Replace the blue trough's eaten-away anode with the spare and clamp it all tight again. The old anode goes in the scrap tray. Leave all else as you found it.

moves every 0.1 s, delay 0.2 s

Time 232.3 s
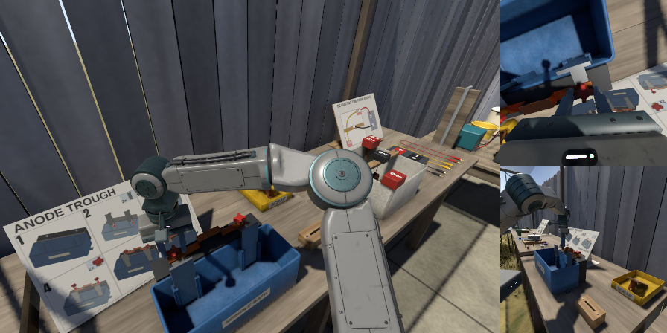C533 R452628348500600500403500476037e538559331

R500500500500556499500
R500500500500556499500
R500500500500556499500e491485483
R500500500500556499500
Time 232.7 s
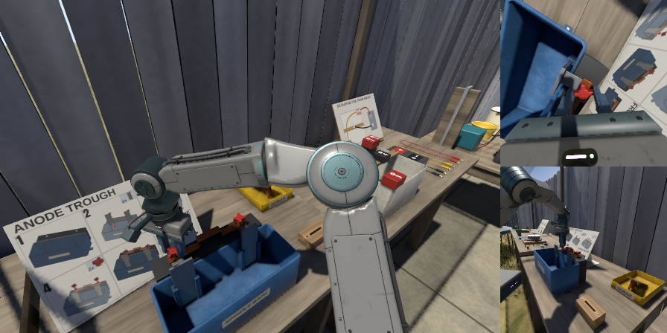C533 R452628348500600500414500552037e534551324

R500500501500555499500
R500501501500555499500
R500501501500556499500
R500501501500556499500e489492486
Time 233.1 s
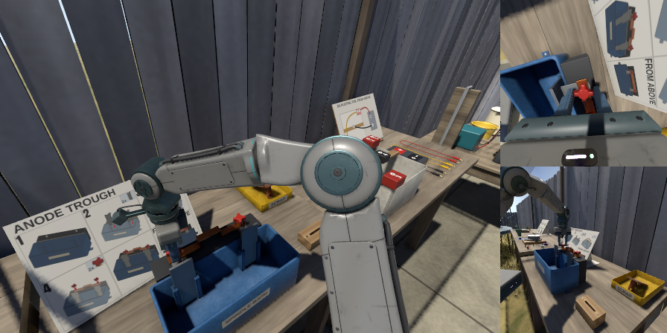C533 R452628348499600500476500597037e531546316

R500501501500556499500
R500501501500555499500
R500501501500555499500
R500501501500556499500
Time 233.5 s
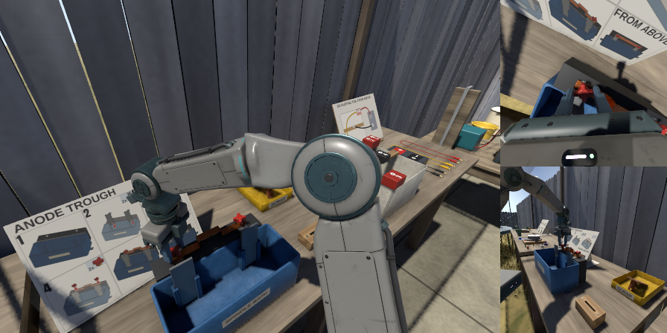C533 R452628348499600500552500585037e526542310

R500501501500556499500
R500501501500556499500e492497492
R500501501500556499500
R501501501500554499500
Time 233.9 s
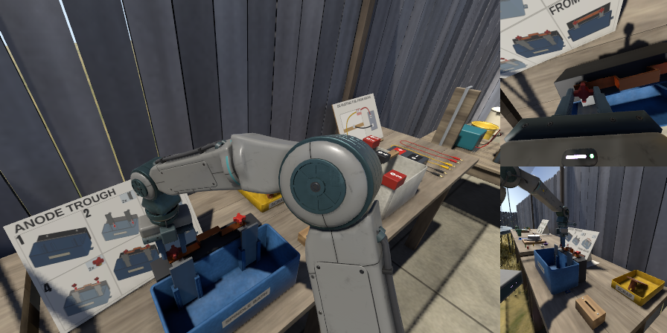C533 R452628348499600500597501524037e523540305

R501501501500546499500
R501501501500536499500
R501501501500522500500
hold
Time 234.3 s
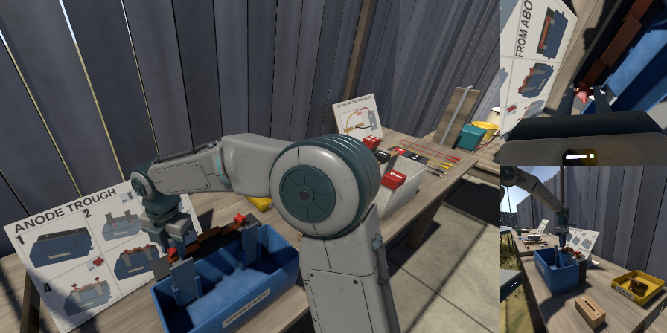C533 R452628348500600500591500458037e520539302

hold
hold
R500501500500502499513
hold
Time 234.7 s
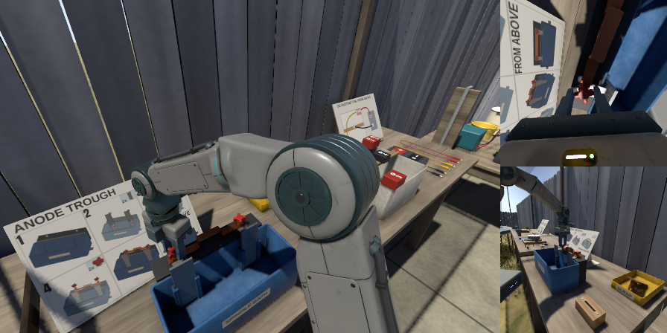C533 R452628348500600500585500448037e520539301

hold
hold
R501492500500500500500
R501479500500498500500
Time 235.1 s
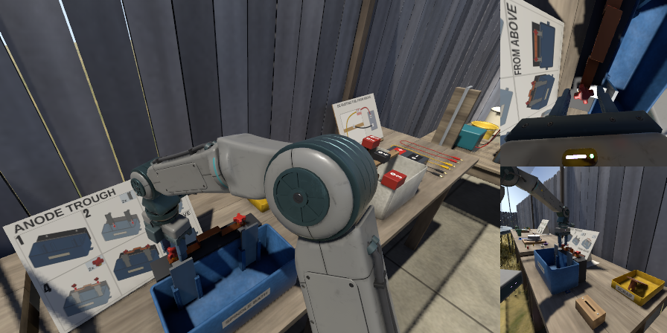C533 R452628348500600500584500446050e519539301

R505475503500485501504
R513483509500464501500
R519493514500449500500
R521498515499443500500e518502511
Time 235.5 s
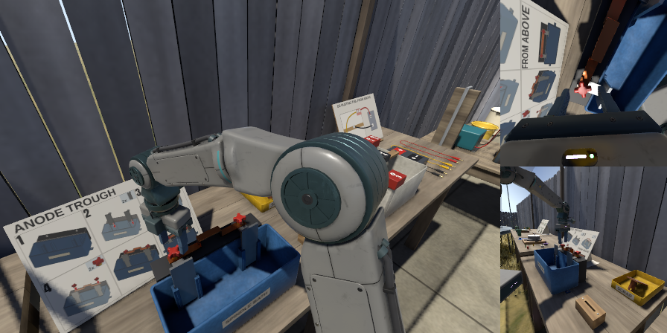C533 R454620350500600500594501467054e523537300

R520500514499442500500e519503513
R521501515500441500500e519504512
R521500514500441500500
R521500514500442500500
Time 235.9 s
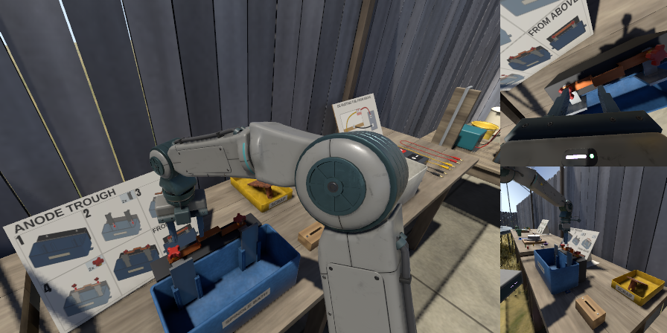C533 R463620356500600500589500546054e530538304

R521500515500442500500
R520500515500442500500
R520500514499442500500e523509516
R521500514499442500500e525510517
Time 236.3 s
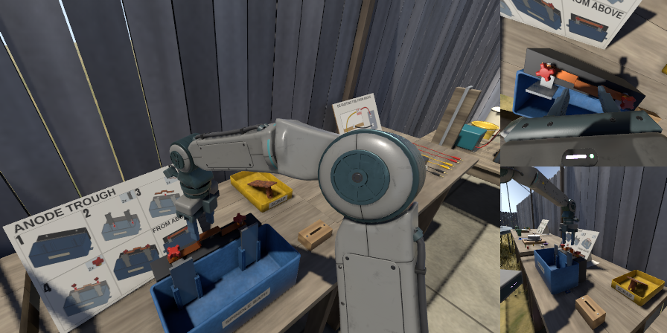C533 R471620362500600500527500596054e538540308

R521500515500442501500e526511516
R520500515500442501500e525513515
R520500515500442500500e525515516
R521500515500442500500e525516517
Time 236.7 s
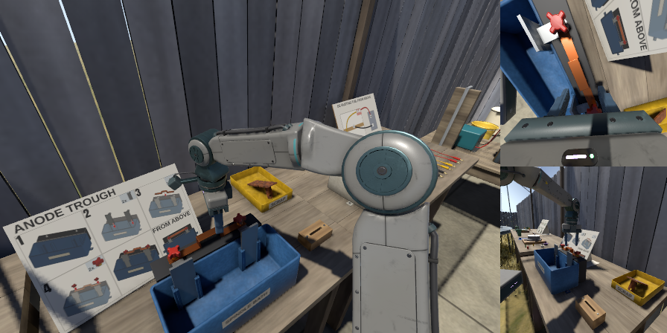C533 R480620368500600500448500585054e548545315

R521500514500442500500e526518517
R521501514500442500500
R519502513500447500500
R515503511500455500500
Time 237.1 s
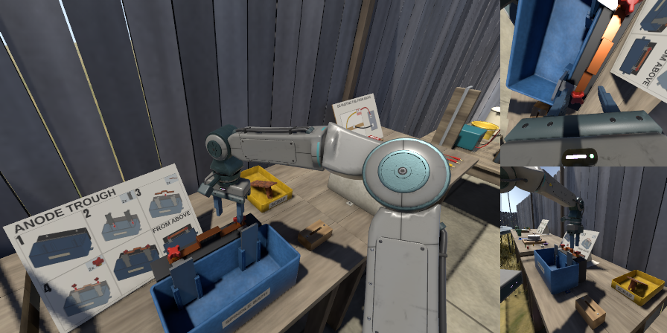C533 R488620374500600500402500520054e558552322

R510503508500469500500
R505502504500485500500
hold
hold
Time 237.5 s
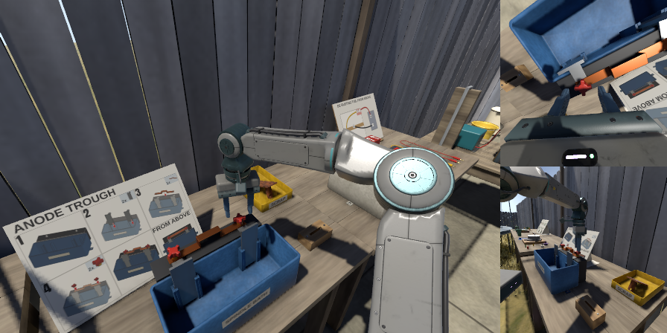C533 R493621377500600500403500474054e564557325

R500500500500500500500
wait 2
R500507500
R500514499
R500516499
